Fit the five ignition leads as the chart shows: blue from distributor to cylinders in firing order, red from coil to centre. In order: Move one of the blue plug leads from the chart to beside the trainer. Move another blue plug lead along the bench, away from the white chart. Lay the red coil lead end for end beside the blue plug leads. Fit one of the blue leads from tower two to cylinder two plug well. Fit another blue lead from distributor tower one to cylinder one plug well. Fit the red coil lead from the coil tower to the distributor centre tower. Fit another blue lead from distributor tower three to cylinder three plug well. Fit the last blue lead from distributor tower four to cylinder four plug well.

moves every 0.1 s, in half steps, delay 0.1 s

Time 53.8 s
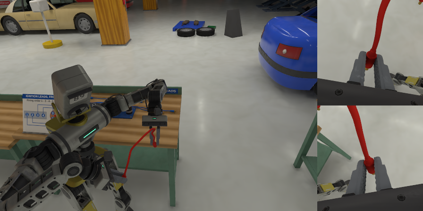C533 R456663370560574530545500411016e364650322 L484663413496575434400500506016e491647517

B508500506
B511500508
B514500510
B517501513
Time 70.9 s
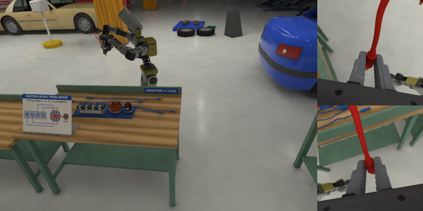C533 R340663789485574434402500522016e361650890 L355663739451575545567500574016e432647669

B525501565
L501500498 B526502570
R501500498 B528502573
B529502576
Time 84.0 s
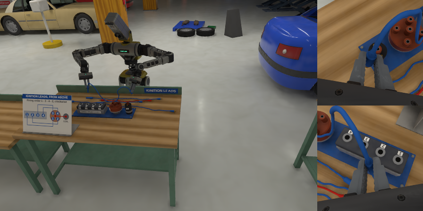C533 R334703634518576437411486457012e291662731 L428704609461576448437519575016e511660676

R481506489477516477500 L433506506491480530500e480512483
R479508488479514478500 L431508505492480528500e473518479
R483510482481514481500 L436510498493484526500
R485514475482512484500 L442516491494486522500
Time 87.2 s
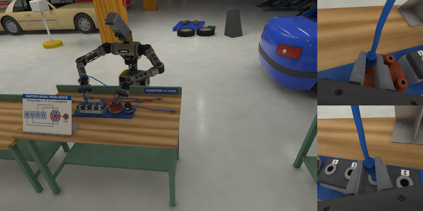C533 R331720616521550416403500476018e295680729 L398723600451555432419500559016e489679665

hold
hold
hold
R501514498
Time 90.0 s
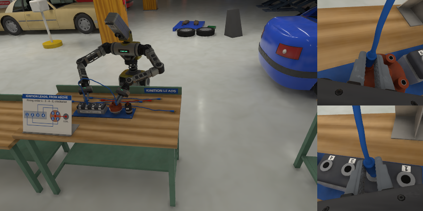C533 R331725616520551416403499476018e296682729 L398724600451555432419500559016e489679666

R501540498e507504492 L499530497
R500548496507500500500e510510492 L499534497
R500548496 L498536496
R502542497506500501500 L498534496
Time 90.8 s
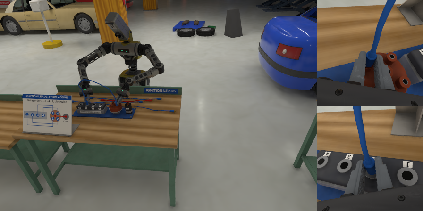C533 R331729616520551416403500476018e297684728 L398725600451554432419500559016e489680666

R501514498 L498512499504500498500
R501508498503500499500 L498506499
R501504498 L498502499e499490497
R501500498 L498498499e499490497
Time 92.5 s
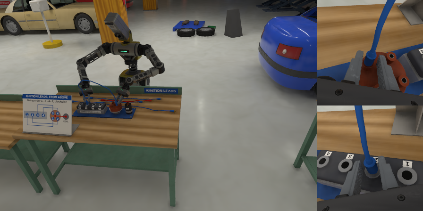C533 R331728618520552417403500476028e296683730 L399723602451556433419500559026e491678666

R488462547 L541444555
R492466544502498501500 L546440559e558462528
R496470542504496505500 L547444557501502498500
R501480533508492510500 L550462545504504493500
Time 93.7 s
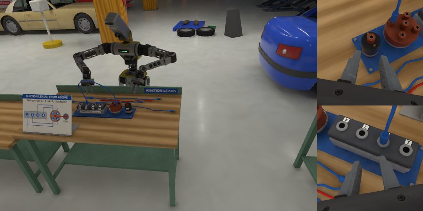C533 R335720637518576438411485456031e290669734 L434712617459574447431514571033e518663683

R524518507521484522500 L564528487508514475503
R524516507521484522500 L565528486508514475500
R522516506524484522504 L565526486510514476500
R522516506524484522500 L565526486510514476500
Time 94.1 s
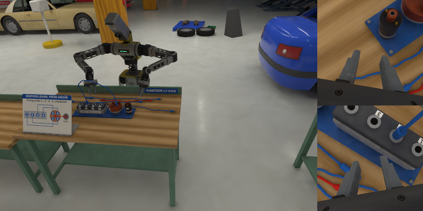C533 R340724639511588454421479442035e295666724 L448718614469584456443521579036e519662685

R524516507523484523500 L563526485507514476504
R524514507523484523500 L562526486507514476500
R521514508523484523503 L564526487508514475500
R521516508521484522500 L565526486508514475500
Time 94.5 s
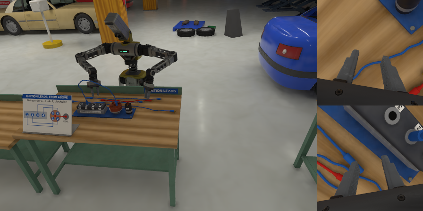C533 R345727640499596471433478429039e304664714 L462724611481591464456524586040e519662685

R519514507523484521500 L565526486508514475504e491494488
R520512505521486520500 L561524488508514475500
R520512505518486520503 L557520488508514475500
R519512507519486519500 L553522490511514474500
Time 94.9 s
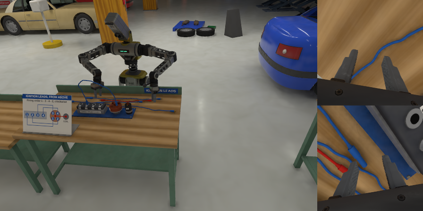C533 R349730642486598487445481418042e314663705 L476729608495596472471526592044e517662683

R517510506519488519500 L548518490509514473500
R517510506517488518500 L545514492509516473500
R518510504516488517500 L539514493510516471500
R517510503515490514500 L536512494510516471500
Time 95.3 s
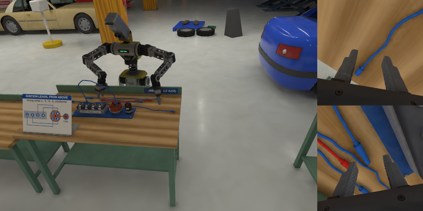C533 R354732643472596499457486411045e325663699 L487733606512597479487522597044e514662679

R517510503513490513500 L532510494510516471500
R514508504512492512500 L529508494509516470500
R514508504512492512500 L526506495510518468500
R515508502512492512500 L525506497511518470500
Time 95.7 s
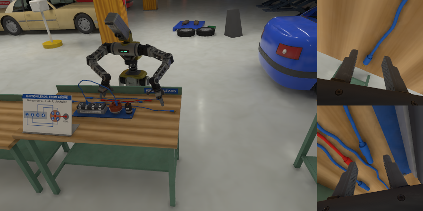C533 R357734644463593507464492407045e335665695 L495736605531594484504516599044e509663675

R515508502512492512500 L525506494510516471500
R514508504510492511500 L526506495510516471500
R514506504510492511500 L524504496510516471500
R509504501 L514502497506510483500
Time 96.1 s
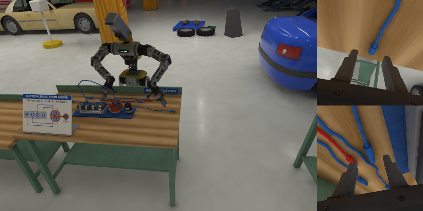C533 R360736644454588512471498404045e345667694 L501737604550586486519504598044e504664671

hold
R500500500500500500500
L499500502500500500500
R497504501500500500490 L504504500500500500494
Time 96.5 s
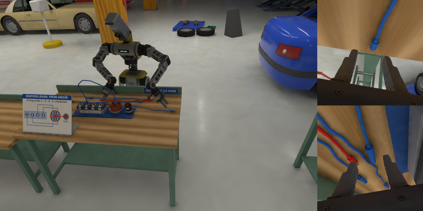C533 R361737645451586513473500404045e348668693 L502737603556582486524500597044e502665670

R485524505 L518522501
R471544508500502500488 L532542501500500500491
R466552510 L537550501
R470550510 L535546500
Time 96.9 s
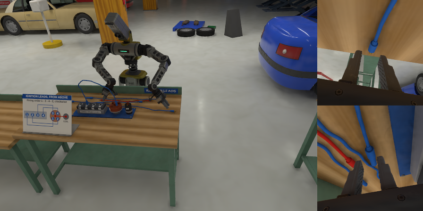C533 R358742646451586514472500404025e346671694 L506742604556582486524500597030e503667670

R479540508 L526536499
R485530505 L517528499
R487524502 L513524498
R492520502 L508518498
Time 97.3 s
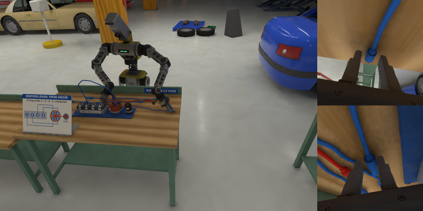C533 R353751647451586514472500404025e343675695 L512751603556582486524500597030e502671670

R495510501 L503510499
L502506501
hold
R497504501500502500475 L502506501500500500470
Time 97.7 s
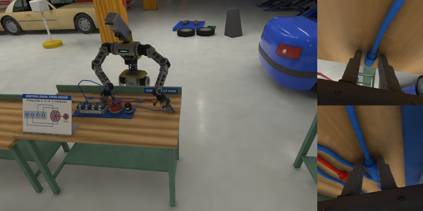C533 R352753648452586514472500404025e343676695 L513753603556582486524500597030e501672670

hold
R497504498500500500500
hold
hold
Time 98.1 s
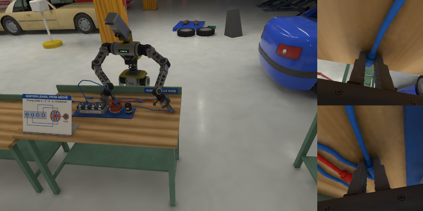C533 R352753648452587514472500404012e343677696 L513753603556582486524500597016e501672670

R498504496
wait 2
R503474495 L496476500500498500500
R510444492498502499500 L490446501498496503500
R518424494494504494500 L482426503494492510500
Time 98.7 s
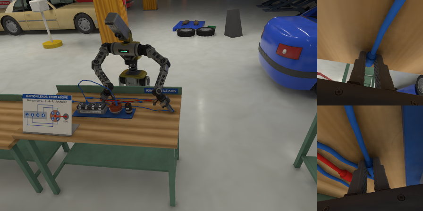C533 R352751647452586514472500404012e342675695 L513751603556582486523500597016e502671671

R525422494491506492500 L475422506490486517500
R527422491487510490500 L471422506486480522500
R530424490487510487500 L469424505484478526500
R529424492487510487500 L469424505483478525500e527470521
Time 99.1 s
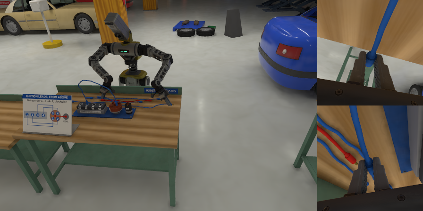C533 R357734646457590510467495406012e338665695 L508734604548587485513510599016e509663675

R529422492487510487500 L469422505483478525500e520472521
R527422491485510486500 L470424503484478526500e520476521
R527424491485510486500 L470424503484478526500
R522426490485512486500 L465424504484478526500
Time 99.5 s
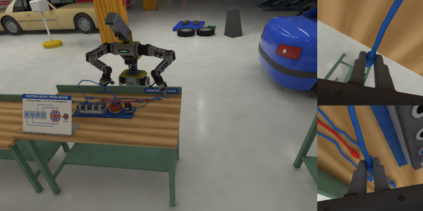C533 R364717644467594503459488410012e334656696 L501717605533592480493524597016e515657680

R513432489485512486500 L460430504484478526500
R503440490483512485500 L453436504484478526500
R492446490483512482500 L440442506484478526500
R480454490481514481500 L428452507484478526500
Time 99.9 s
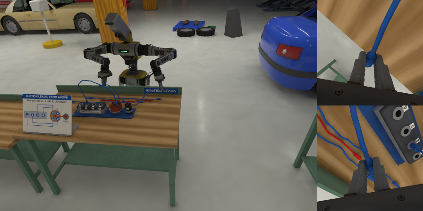C533 R367702641477597493449482416012e330648698 L492701606518594473471532590016e518654684

R473460491479514480500 L416460507483478525500
R463466492477516479500 L403470509484480523500
R454470491476516478500 L395476511485480524500
R447474491476516478500 L391480511484478526500
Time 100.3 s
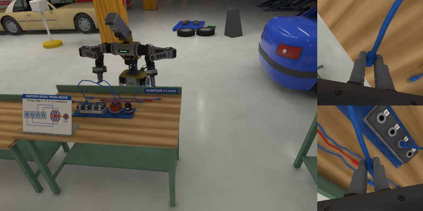C533 R361692640490597480437478425012e318646704 L474692608507593463451535579016e517653682

R444478492476518478500 L391480511484478526500e473488474
R444480492476518478500 L393480510484480526500e469482474
R443482493476516478500 L393482510484480526500e464486471
R444486492476516478500 L396486509483478525500e461498467
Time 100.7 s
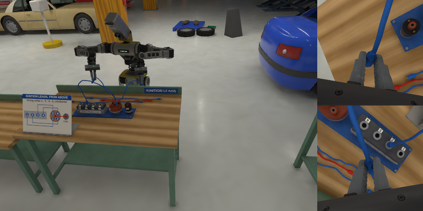C533 R349687638502592462424477439012e304648715 L450687611496588452432533566016e511650677

R444488492476518478500 L399488509483480525500e454500465
R446490493474518477500 L402494508484480526500e450494467
R446492493474518477500 L403496509484480526500e445498467
R449494492476516478500 L405498510485480524500e441504466
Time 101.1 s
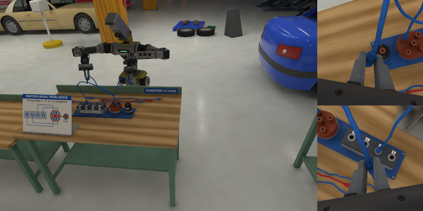C533 R336684636511582444413480454012e293653727 L427685613489580441417526550016e500649669

R449500492476516478500 L410502509485478524500e435506468
R451504491476518478500 L411504507483478525500e427508470
R451508491475516480500 L413506508484480523500e425510473
R457514490478514482500 L422514504486482522500e431512479
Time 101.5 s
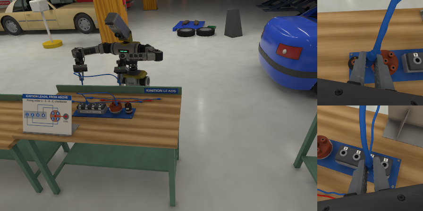C533 R325684634515568428405489469012e287659738 L406685615486569429407514533016e485650662

R462520486482512484500 L433520499488484521500e435520484
R469528481485512486500 L447530491489488514500
R473536479488510488500 L461538483492490509500
R483546473492506493500 L477548477496494507500
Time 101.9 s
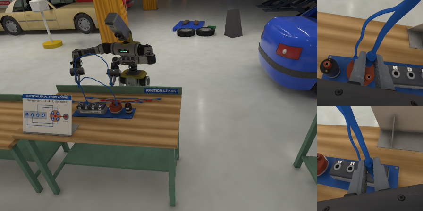C533 R316688631515554417402497480012e285665745 L391689614486560421402503520016e471655658

R491556469495502497500 L488558469
R497562466 L497564466499500502500
R498564464e516520465 L500564465
R498566464e518520466 L500566465
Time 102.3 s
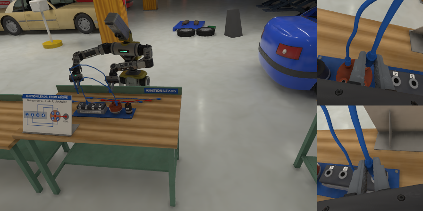C533 R313700624515550415402500483012e287671741 L387702608486558420401500517016e466662658

R499560467e519522469 L499562467
R500538481 L498536480
L500510496
hold
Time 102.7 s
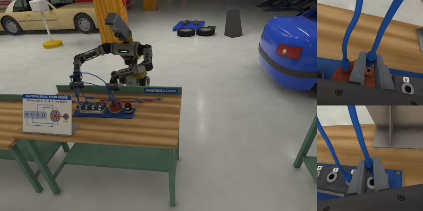C533 R313712618515550415401500483012e290675735 L387714601486558420402500517016e465668658

hold
hold
hold
R500500500
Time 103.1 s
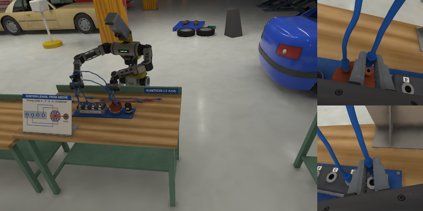C533 R313712618515550415401500483012e290675735 L387714601486558420402500517016e465668658

hold
hold
hold
hold
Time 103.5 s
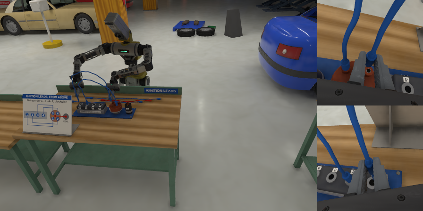C533 R313712618515550415401500483012e290675735 L387714601486558420402500517016e465668658

hold
hold
hold
R506510501 L495510501
